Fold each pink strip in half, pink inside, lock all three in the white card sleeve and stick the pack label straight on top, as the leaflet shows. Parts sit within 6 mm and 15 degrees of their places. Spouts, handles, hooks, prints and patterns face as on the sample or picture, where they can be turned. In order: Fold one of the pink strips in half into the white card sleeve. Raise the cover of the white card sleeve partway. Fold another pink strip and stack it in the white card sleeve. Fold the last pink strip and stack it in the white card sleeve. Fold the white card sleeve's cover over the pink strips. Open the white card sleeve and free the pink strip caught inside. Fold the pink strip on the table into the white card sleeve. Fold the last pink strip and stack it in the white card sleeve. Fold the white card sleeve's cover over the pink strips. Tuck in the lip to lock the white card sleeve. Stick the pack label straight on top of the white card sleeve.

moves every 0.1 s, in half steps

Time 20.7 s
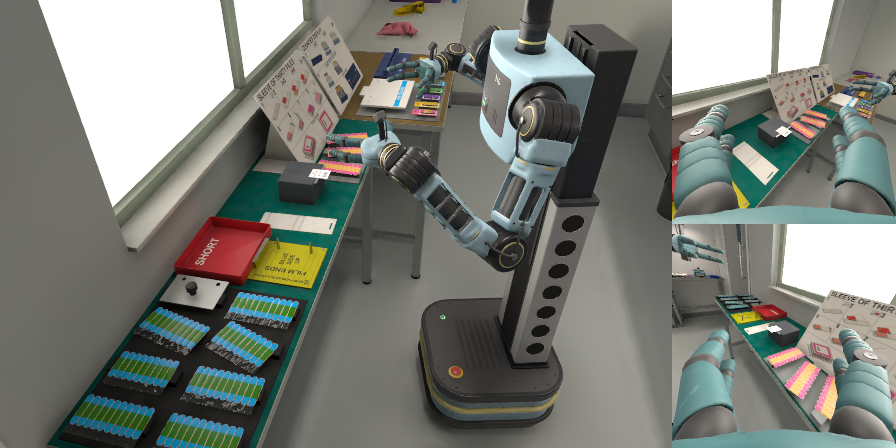C537 R549656641421513440438488578112t519434631i519566631m481566631r481434631e648668625 L508634511458512590590493543112t519566631i519434631m481434631r481566631e583683470

R502500499 L502500499
R502504499 L502504499
R502518499e500518500 L502518499e500518500
R500536500e500536500 L501536498e500536500
R500554500e498552499 L500554500e502552501
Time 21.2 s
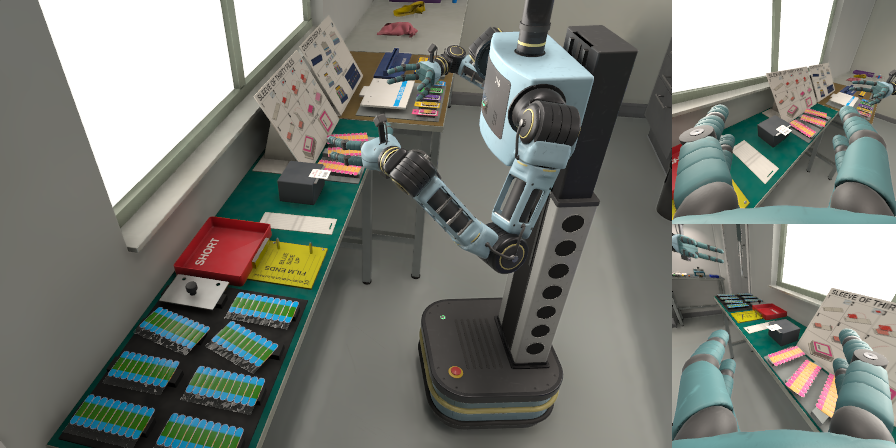C537 R550659641421513440438488578112t519434631i519566631m481566631r481434631e648670625 L508637511458512590590493543112t519566631i519434631m481434631r481566631e584685470

R500560500e499556498 L500562500e506556502
R501558498e499556498 L502560501e506556502
R502554499e500554500 L502556499e502554501
R502552499e500554500 L502552499e498554499
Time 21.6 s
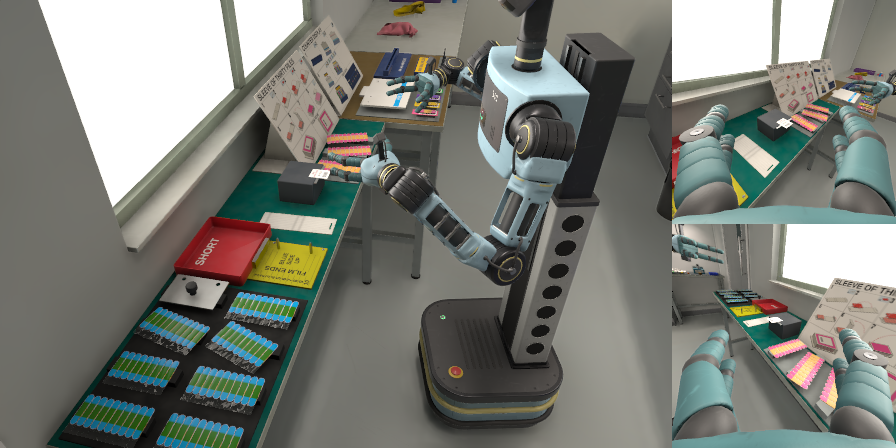C537 R549669641421512440438488578112t519434631i519566631m481566631r481434631e648680625 L508647511458512590590493543112t519566631i519434631m481434631r481566631e584695471

R502544501e501552504 L502542499e492552498
R500528500e501538504 L501528498e490538497
hold
hold
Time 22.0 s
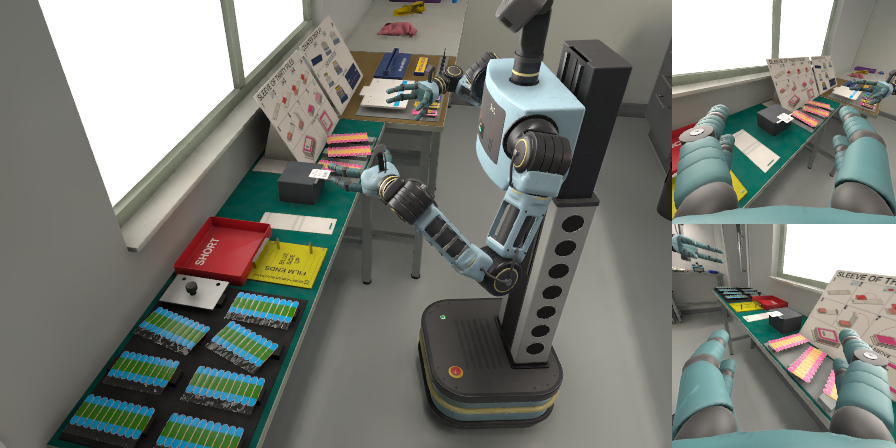C537 R549674641421513440438488578112t519434631i519566631m481566631r481434631e648687626 L508653511458512590590493543112t519566631i519434631m481434631r481566631e583701470

R502500499 L502500501
hold
hold
hold
B500502500
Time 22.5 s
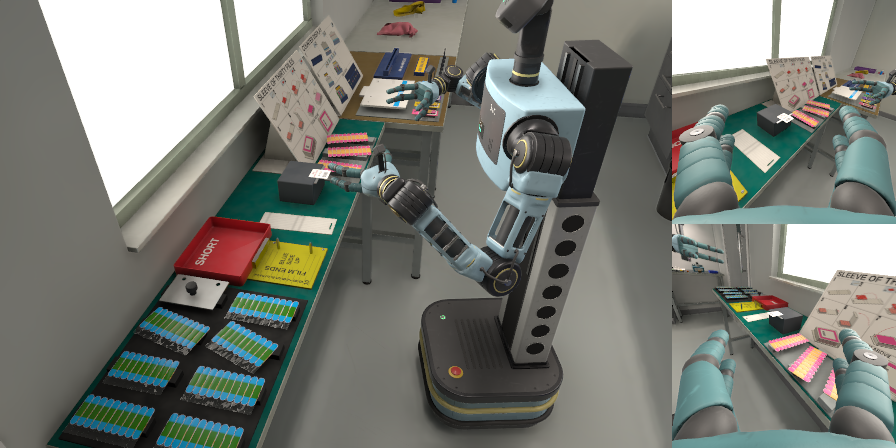C537 R549674641421513440438488578112t519434631i519566631m481566631r481434631e648687625 L508653511458512590590493543112t519566631i519434631m481434631r481566631e583701470

B500510502
B500523505
B500536508
B500547511
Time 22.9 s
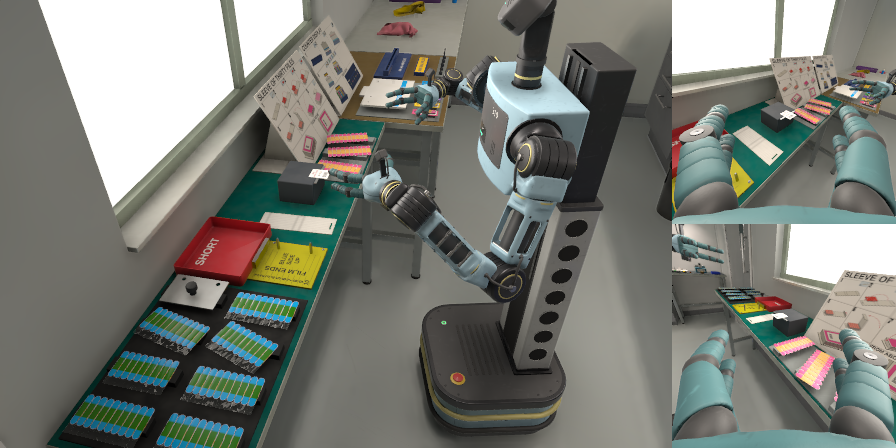C537 R548675632422512438437488577112t519434631i519566631m481566631r481434631e647687617 L509653502457513589590493544112t519566631i519434631m481434631r481566631e584701461

B500556513
B500561514
B500563514
B500562514
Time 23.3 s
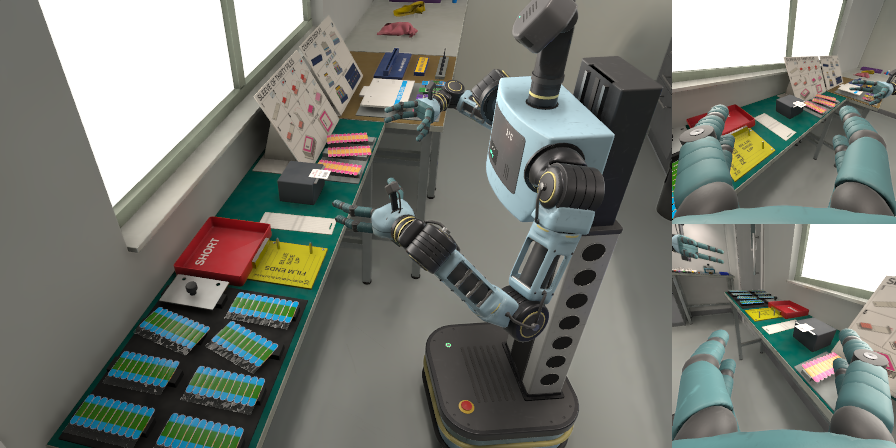C537 R545674603425513435434488574112t519434631i519566631m481566631r481434631e645687593 L511653471453512588588493548112t519566631i519434631m481434631r481566631e588701434

B500558513
B500550511
B500540509
B500529506
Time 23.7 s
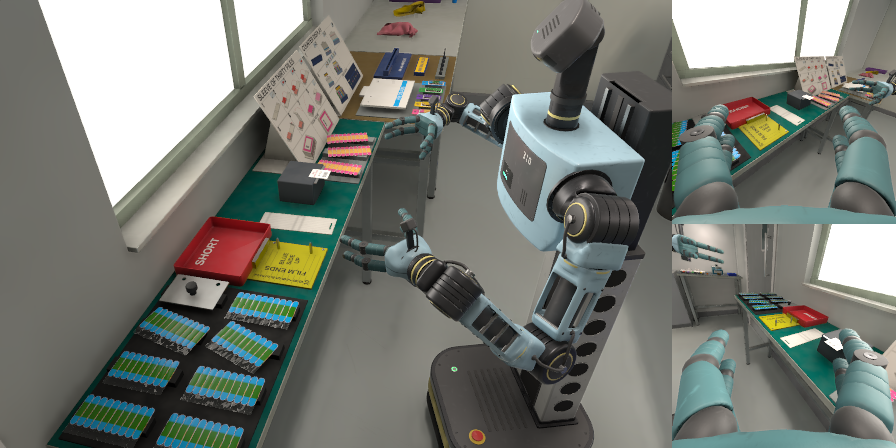C537 R544674579427513433432487572112t519434631i519566631m481566631r481434631e643687571 L513653446451512586586493550112t519566631i519434631m481434631r481566631e592701411

B501516504
hold
hold
hold
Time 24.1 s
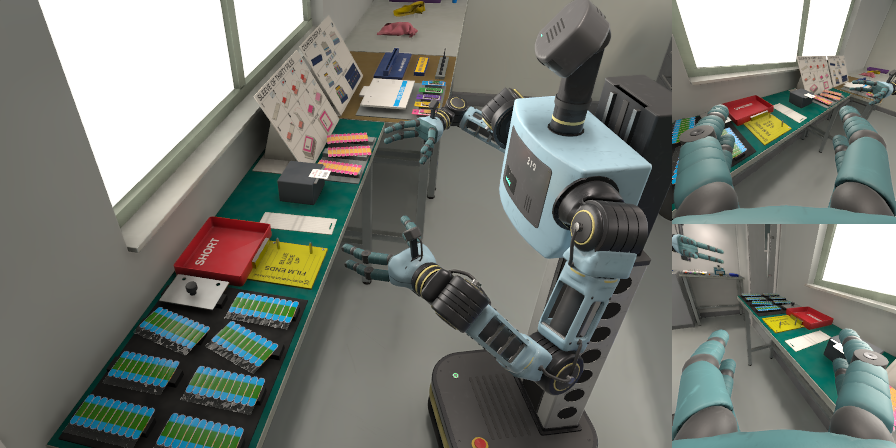C537 R543675573427513432431488572112t519434631i519566631m481566631r481434631e643687567 L514653440450512586586493551112t519566631i519434631m481434631r481566631e593701407

hold
hold
hold
hold
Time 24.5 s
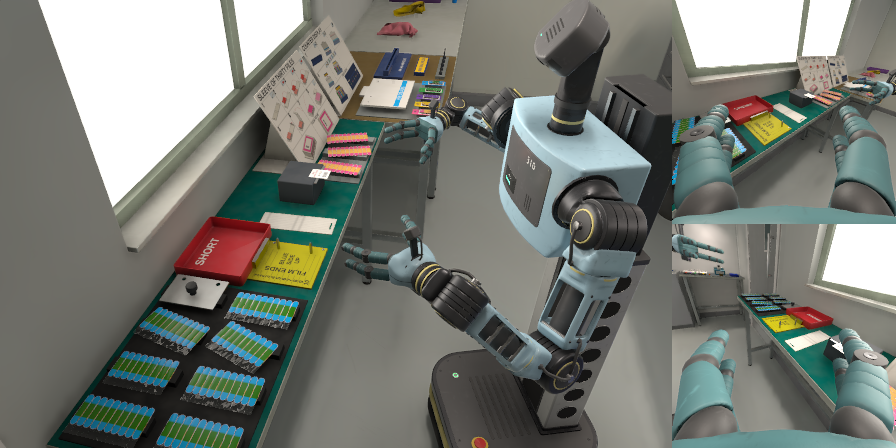C537 R543674573427513432431488572112t519434631i519566631m481566631r481434631e643687567 L514653440450512586586493551112t519566631i519434631m481434631r481566631e593701407

hold
R488502505501506498500t500506500i500494500m500494500r500506500
R472504508500512494500t500512500i500488500m500488500r500512500
R451508516499522489500t500512500
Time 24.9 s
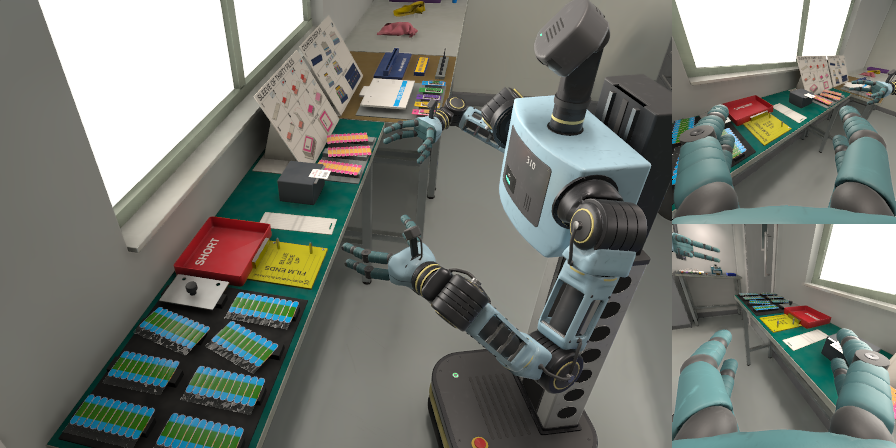C537 R541675574426513434433489573105t519440631i519561632m481561632r481439632e643687568 L514653440450512586586493551112t519566631i519434631m481434631r481566631e593701407

R434512526500532485500t500510500i500489500m500489500r500511500
R423516533501538484500t500502500i500497500m500497500r500503500
R420518536499542481500t500506501i500491501m500491501r500509501
R423518539499544481500t500501500i500499500m500499500r500501500
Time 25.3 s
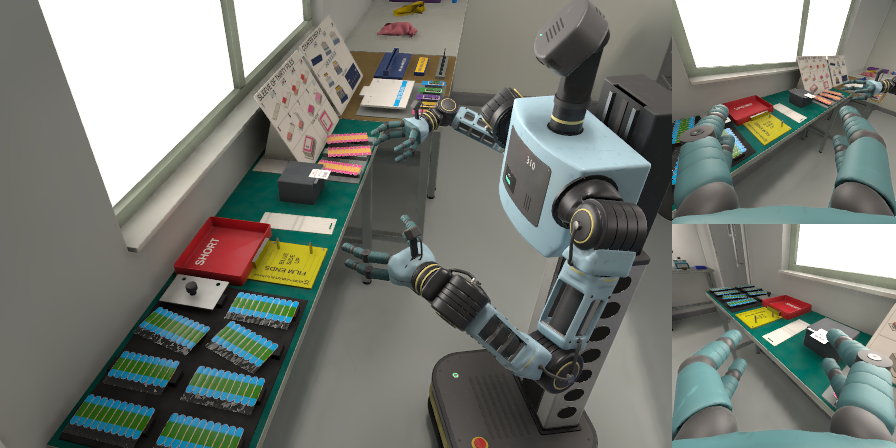C537 R529678579417521449447495585088t519448632i519552632m481552632r481448632e640686573 L514653440450512586586493551112t519566631i519434631m481434631r481566631e593701407

R426520542500544479500t500504500i500494500m500494500r500506500
R433520542500544479500t500499499i500500499m500500499r500500499
R437520543499544481500t500504500i500494500m500494500r500506500
R443520543501544482500t500499499i500502499m500502499r500498499
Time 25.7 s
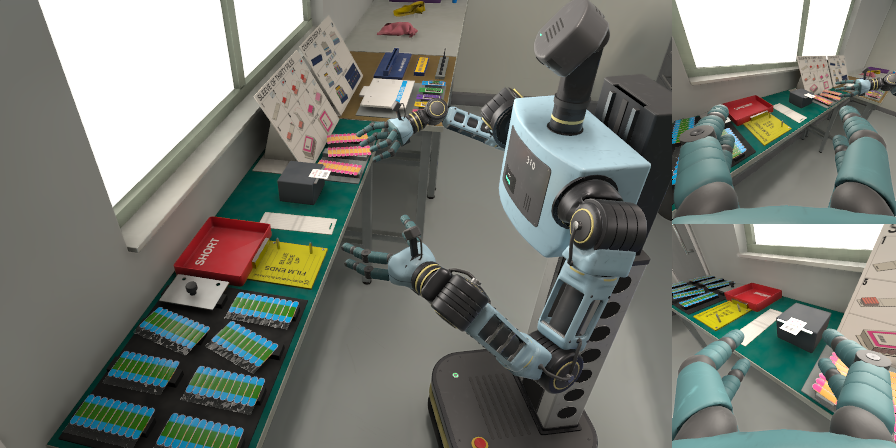C537 R516682587410531470469500595081t519451631i519548631m481548631r481452631e637683581 L514653440450512586586493551112t519566631i519434631m481434631r481566631e593701407

R447520544501544482500t500499500
R453520544501542482500
R457520544499544481500i500502500m500502500r500498500
R462520543499544481500
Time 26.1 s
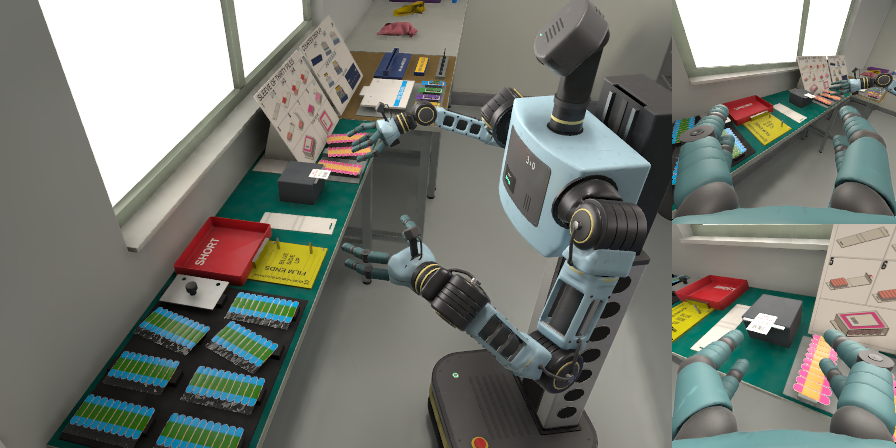C537 R508686595409541492492502600084t519450631i519550631m481550631r481451631e631682588 L514653440450512586586493551112t519566631i519434631m481434631r481566631e593701407

R468520545499544481500e445518517
R472518544500544479500e443516516
R477518541500544479500e443514514
R483514537501540482500
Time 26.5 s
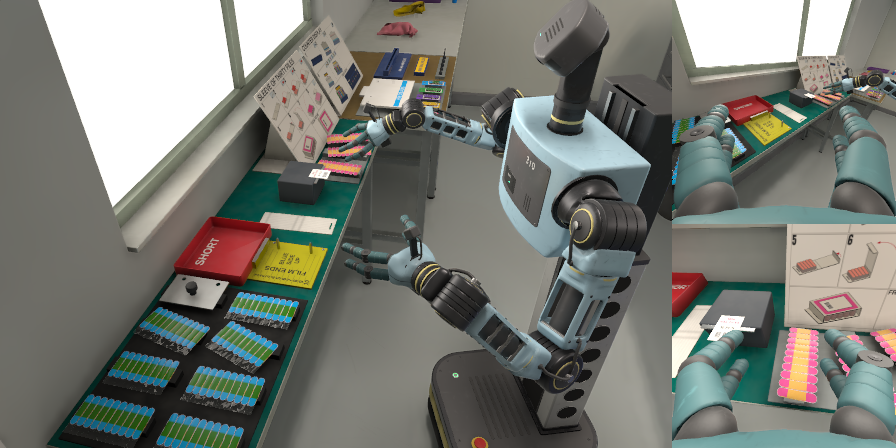C537 R502690602415552513517502599084t519450631i519550631m481550631r481450631e622685590 L514653440450512586586493551112t519566631i519434631m481434631r481566631e593701407

R489512530501536484500
R496508520501524490500
R499502510
hold
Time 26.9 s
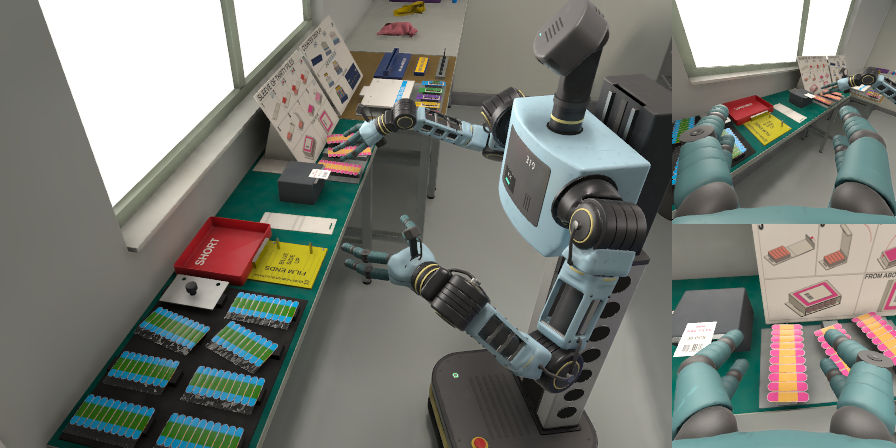C537 R501692606422557526532500595084t519450631i519550631m481550631r481450631e616686591 L514653440450512586586493551112t519566631i519434631m481434631r481566631e593701407

hold
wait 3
R504498499
hold
hold
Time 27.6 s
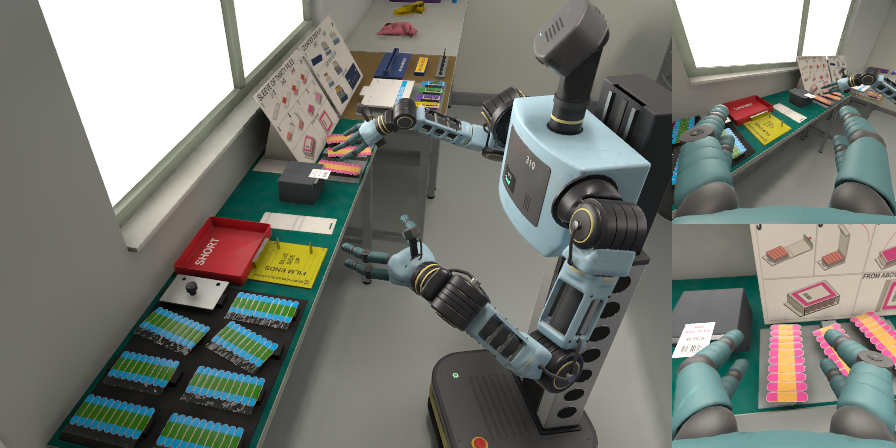C537 R501691607423557527533500595084t519450631i519550631m481550631r481450631e616686591 L514653440450512586586493551112t519566631i519434631m481434631r481566631e593701407

hold
hold
R496510501
R491522503
R481544509
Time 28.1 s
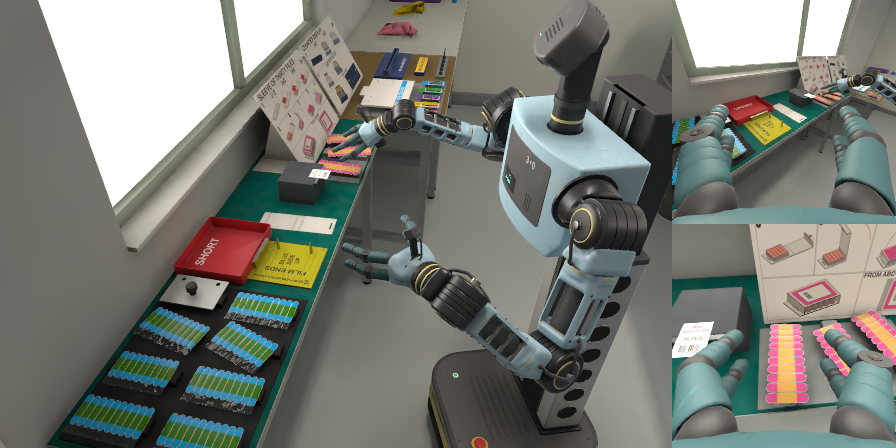C537 R501692607423557527533500595084t519450631i519550631m481550631r481450631e615686591 L514653440450512586586493551112t519566631i519434631m481434631r481566631e593701407

R475558513
R477564514e490508497
R483558509
R490548505
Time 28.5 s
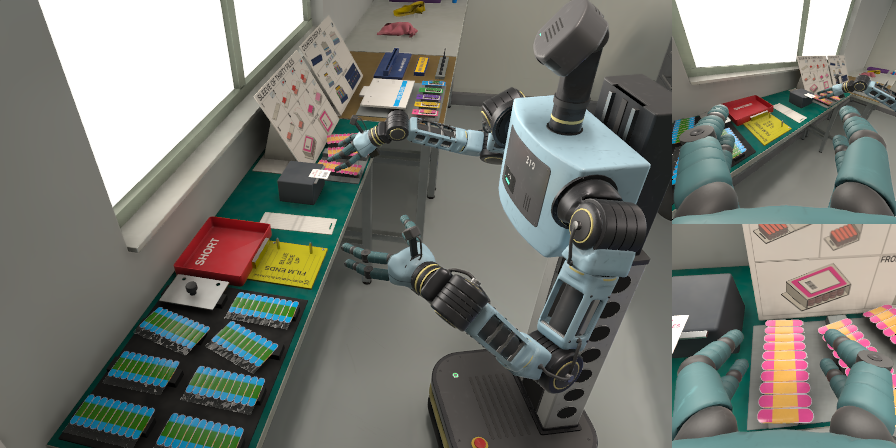C537 R496702609423557527533500595084t519450631i519550631m481550631r481450631e613688590 L514653440450512586586493551112t519566631i519434631m481434631r481566631e593702407

R495536503
R498520501
hold
hold
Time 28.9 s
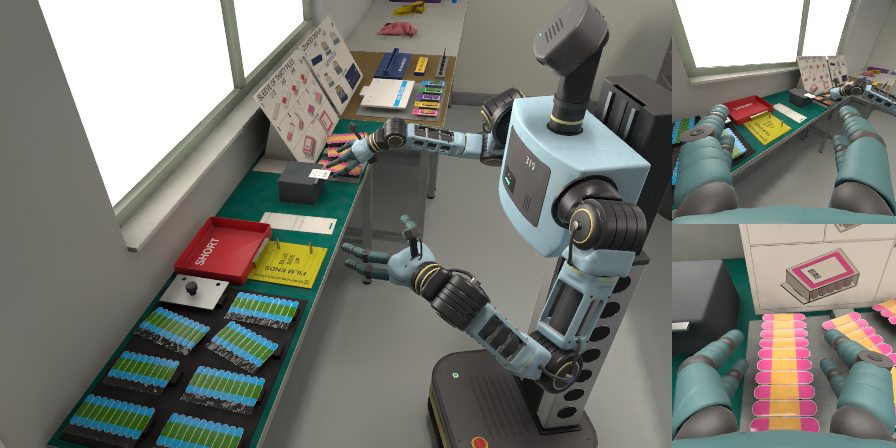C537 R495708610423557527532500595084t519450631i519550631m481550631r481450631e613689589 L514653440450512586586493551112t519566631i519434631m481434631r481566631e593702407

hold
R502498499t500496500i500503500m500495501r500506501
Rm500494501
hold
Ri500503500m500494501r500506501
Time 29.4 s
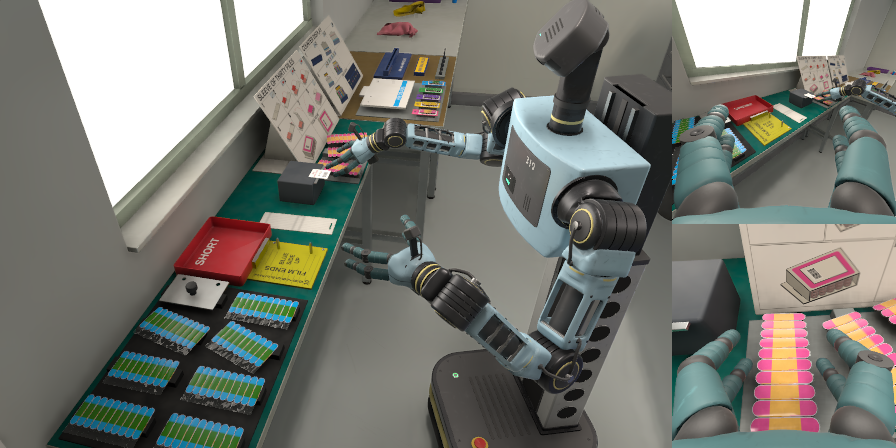C537 R495708610423557527533500595090t519446631i519553631m481545632r481455632e613689589 L514653440450512586586493551112t519566631i519434631m481434631r481566631e593702407

Rm500494500r500506500
Rm500494500r500506500
Rm500494500r500506500
Rm500494500r500506500
Rm500494500r500506500
hold
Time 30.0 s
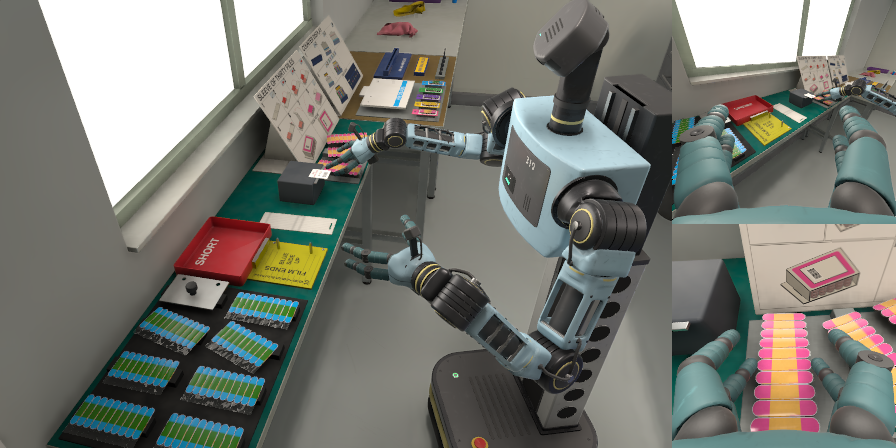C537 R495708610423557527533500595092t519446631i519554631m481539632r481461632e613689589 L514653440450512586586493551112t519566631i519434631m481434631r481566631e593702407

hold
R499484498506500506500
R496468499515500513500
R494450498523500520500
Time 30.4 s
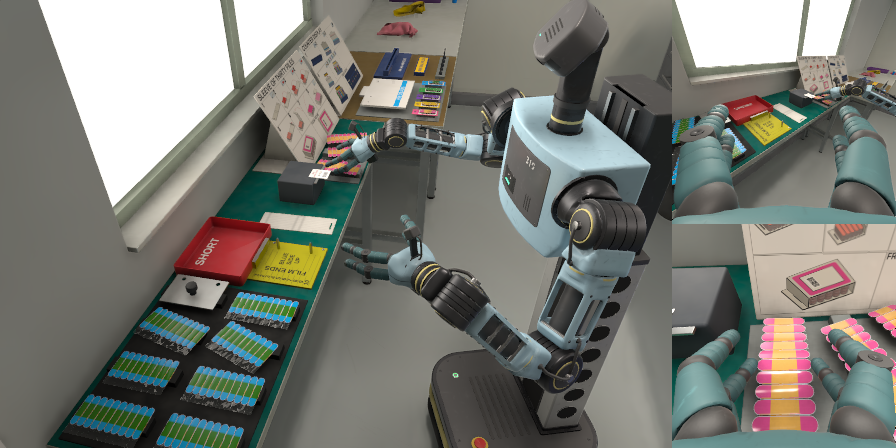C537 R495705610420553529533497595092t519446631i519554631m481539632r481461632e613689589 L514653441450512586586493551112t519566631i519434631m481434631r481566631e593702407

R494438498528500523500
R495430496532500526500e509514478
R497428495533500529500e509516476
R500428494533500529500e509518471
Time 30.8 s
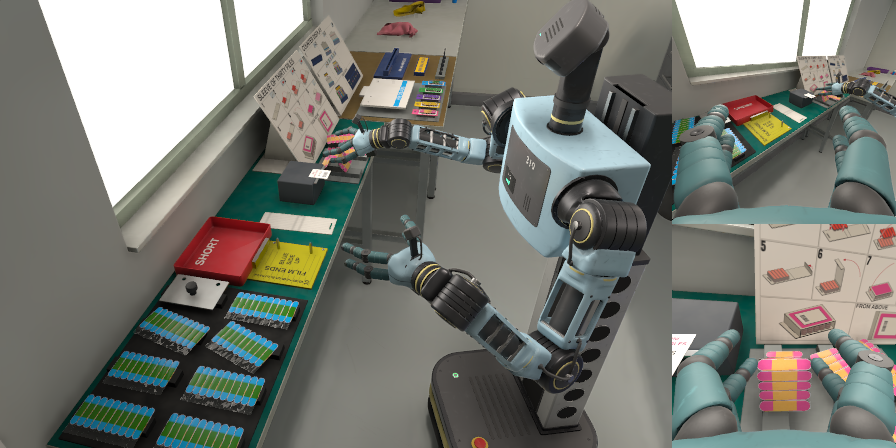C537 R493693609414535537534485593092t519446631i519554631m481539632r481461632e615692585 L514653440450512586586493551112t519566631i519434631m481434631r481566631e593701407

R502430494533500529500e508522467
R502430492533502529500e505524462
R505432491533502529500
R507442490528500525500
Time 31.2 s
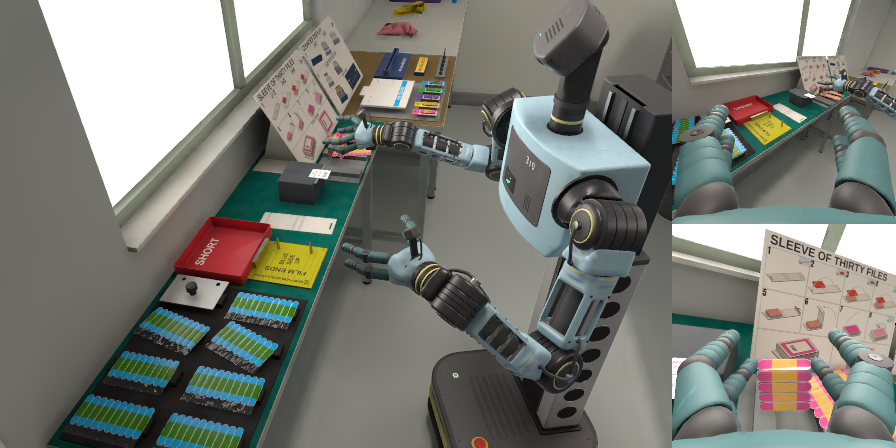C537 R493681608410513542538474589092t519446631i519554631m481539632r481461632e616695580 L514653440450512586586493551112t519566631i519434631m481434631r481566631e593701407

R507454492523500520500
R506472495
hold
hold
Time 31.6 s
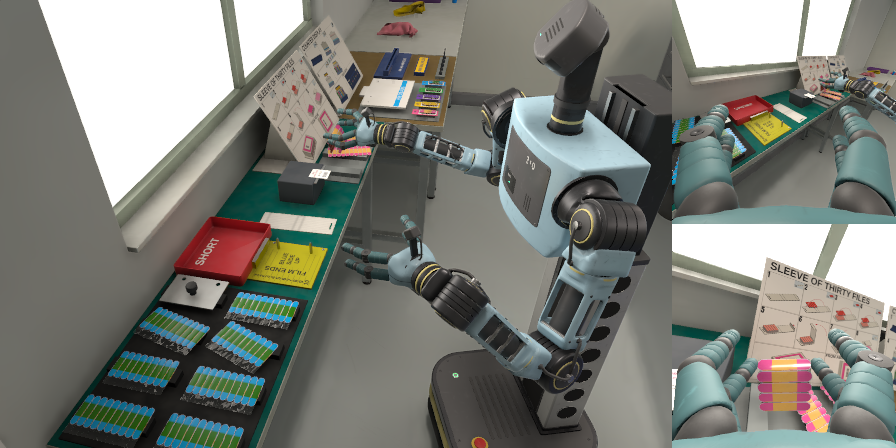C537 R494677608410504543540469587092t519446631i519554631m481539632r481461632e616697576 L514653440450512586586493551112t519566631i519434631m481434631r481566631e593701407

hold
hold
hold
R502498501541498481500
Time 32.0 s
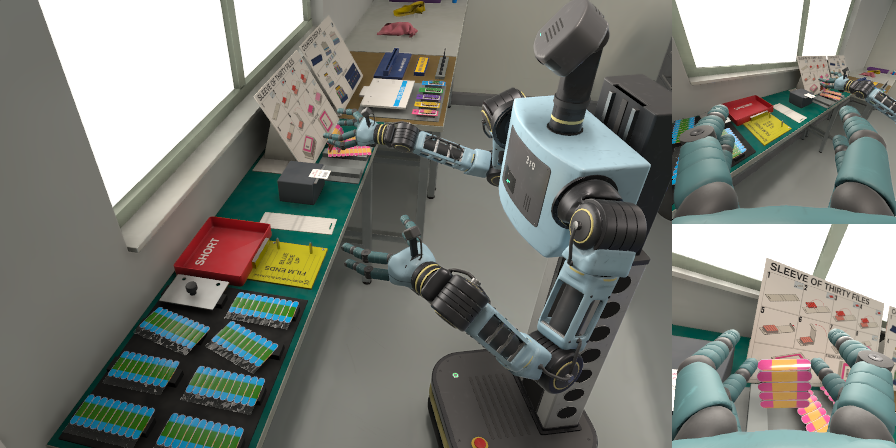C537 R494677608410504543539468586092t519446631i519554631m481539632r481461632e616697576 L514653440450512586586493551112t519566631i519434631m481434631r481566631e593701407

R502498501581496462500e515458561
R502498501612496448500e516436584
R502498499621496445500
R501498498624494444500
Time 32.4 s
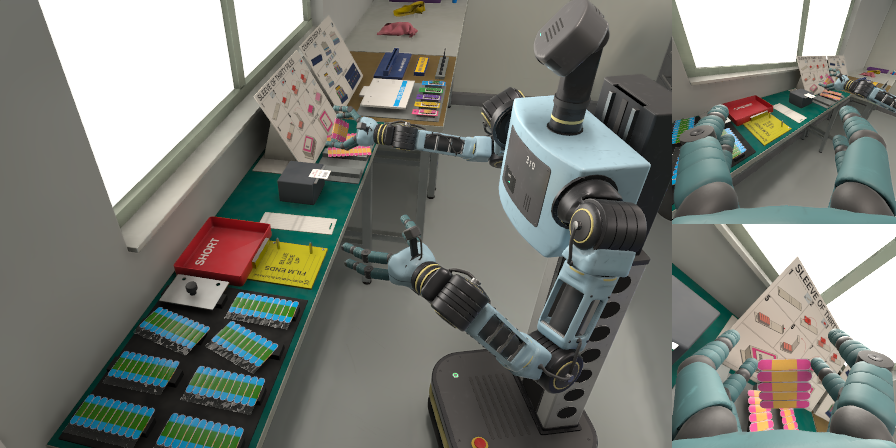C537 R494677608410503543524421557092t519446631i519554631m481539632r481461632e619689587 L514653440450512586586493551112t519566631i519434631m481434631r481566631e593701407

R501498498624494442500e500408588
R501496498624496442500
R501496496617496446500e487406571
R500494492585500474500
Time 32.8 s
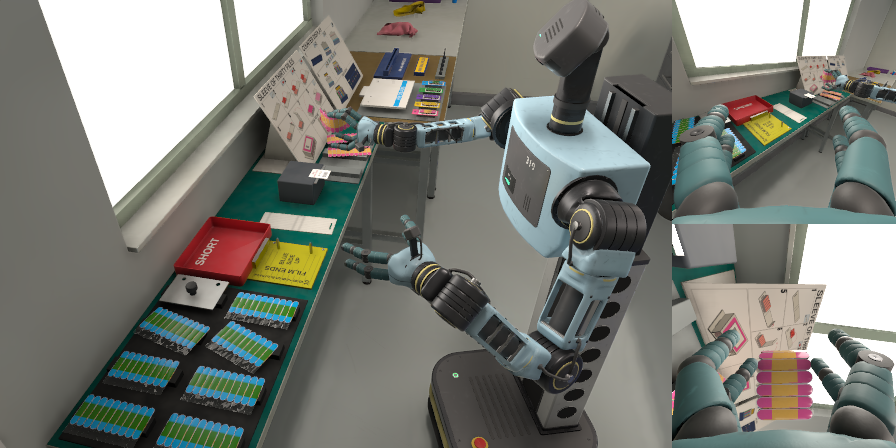C537 R494676608410503543489402482092t519446631i519554631m481539632r481461632e619674600 L514653441450512586586493551112t519566631i519434631m481434631r481566631e593702407

R498490487549500504500e492504500
R496488484522500530500e495548469
R496486480509500540500e493564456
R497486476500498542500
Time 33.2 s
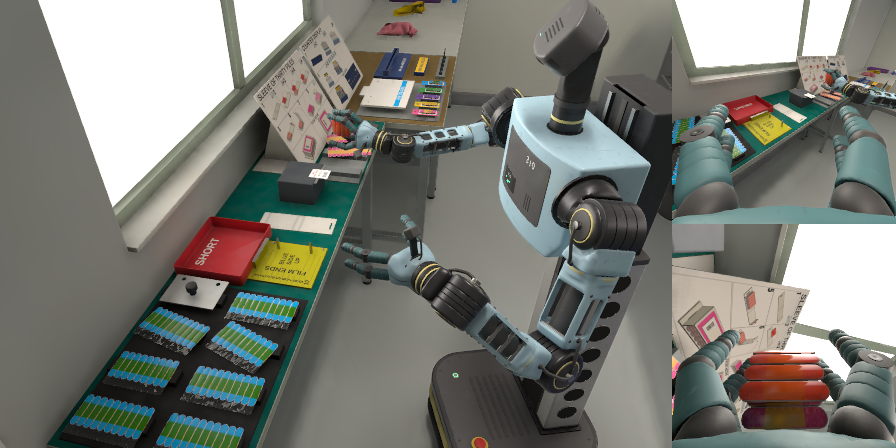C537 R493674606411483543502405468092t519446631i519554631m481539632r481461632e617678598 L514653440450512586586493551112t519566631i519434631m481434631r481566631e593701407

R497486474494494542500
R499488477488490538500
R499490481479488535500
R500492487454480536500
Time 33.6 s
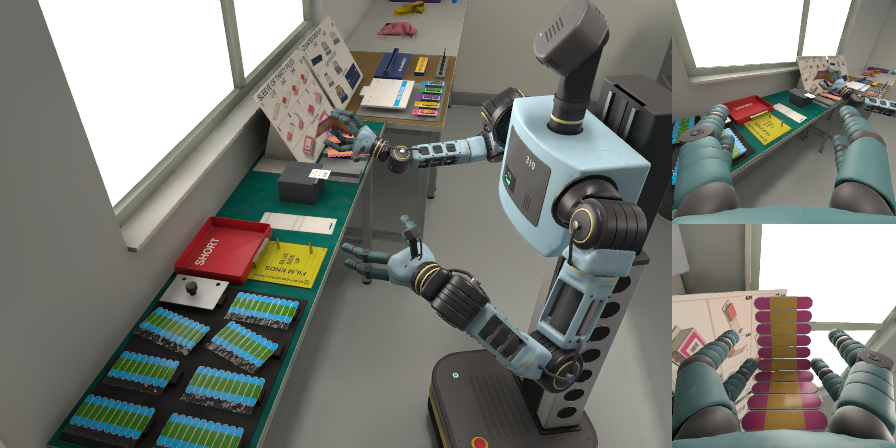C537 R493672602414468540525406477092t519446631i519554631m481539632r481461632e616686591 L514653440450512586586493551112t519566631i519434631m481434631r481566631e593701407

R500494492426470542500e496524478
R503498497406462547500e501522477
R503498497402462548500
R501498482419472532500
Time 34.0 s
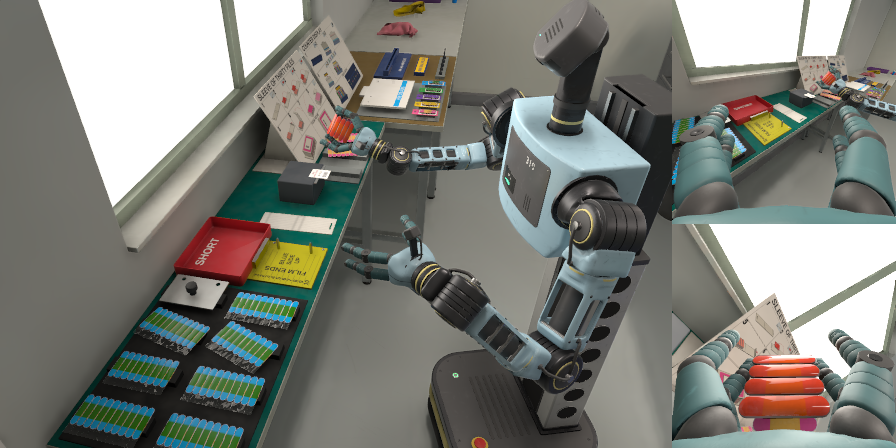C537 R492672601415466540547417531092t519446631i519554631m481539632r481461632e615690587 L514653440450512586586493551112t519566631i519434631m481434631r481566631e593702407

R497494461443484514500
R493492433459490498500e487516481
R491492414461494490500e476516484
R489492398458494485500e465518485
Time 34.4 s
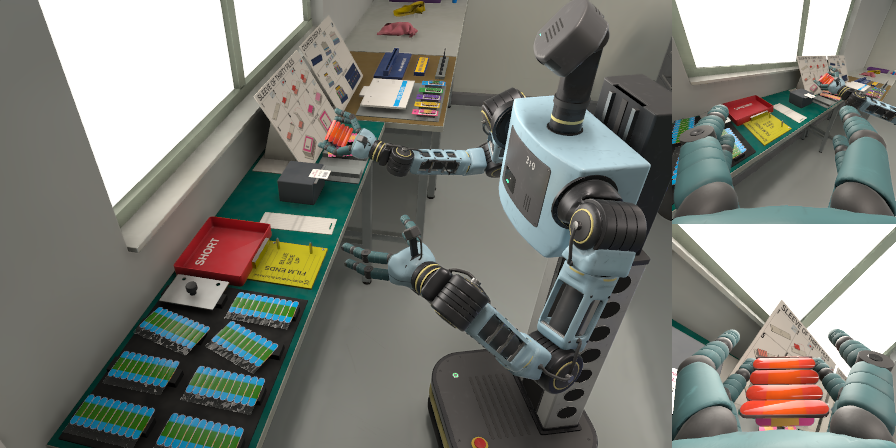C537 R491671590413477544546429554092t519446631i519554631m481539632r481461632e614694583 L514653440450512586586493551112t519566631i519434631m481434631r481566631e593702407

R488494394457494485500e454522480
R489494392455492482500e444526470
R488496394455492482500e437530460
R486494393455492482500e432532450
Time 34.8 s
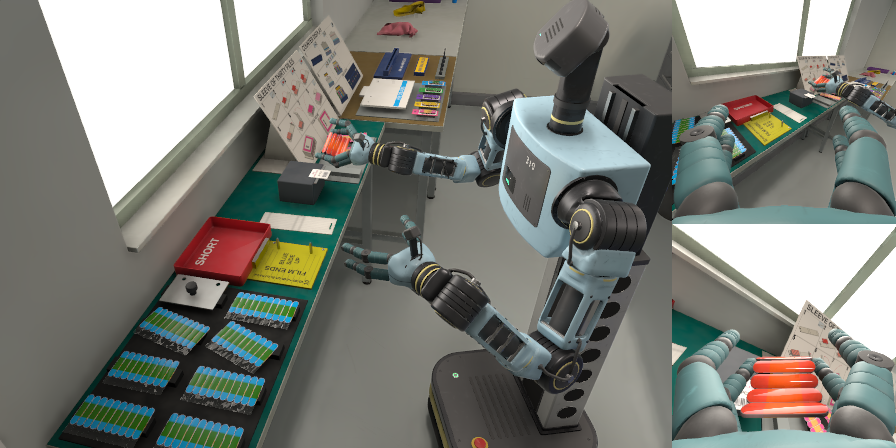C537 R489671573410497544537442573092t519446631i519554631m481539632r481461632e605698578 L514653440450512586586493551112t519566631i519434631m481434631r481566631e593702407

R486494393457492485500e427530438
R486494393455492484500e425528429
R488496396455492484500e428524422
R488506402455492484500e438518421
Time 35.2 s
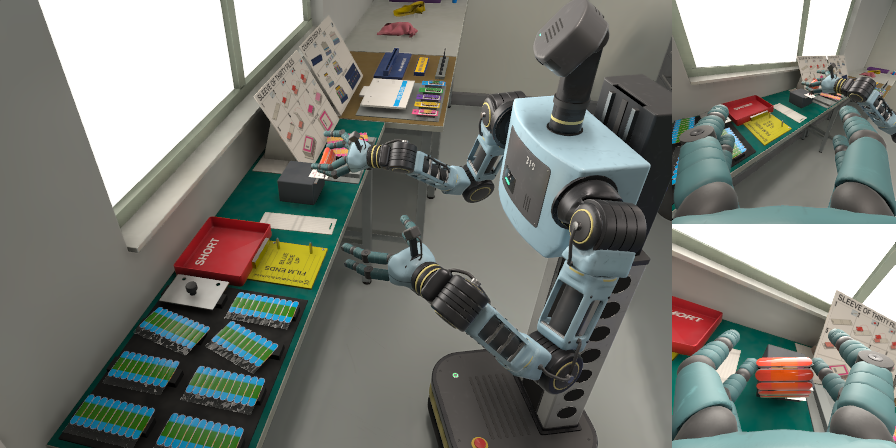C537 R486671555409516539530460587092t519446631i519554631m481539632r481461632e593703567 L514653440450512586586493551112t519566631i519434631m481434631r481566631e593702407

R489522413455494484500e456514426
R492546431455494484500
R494568446455494484500
R494584458457494485500
